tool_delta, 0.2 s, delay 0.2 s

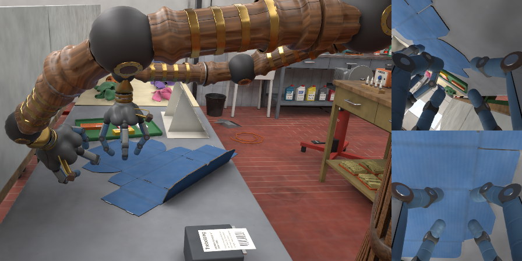R -225 492 1173, 0 100 0, -97 0 -23, 64, tips 0 -42 179, 42 0 179, 0 42 179, -42 0 179. L -331 462 1018, 21 61 76, -17 79 -59, 65, tips 0 42 179, 41 0 179, 0 -42 179, -42 0 179. Base. Camera 558, 2 33 95, 100 -6 0

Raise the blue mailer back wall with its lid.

R501500500500500500500t500500500i501501501m500500500r500500500 L501500499500500500499t500500500i500500500m500500500r500500500 B523474493
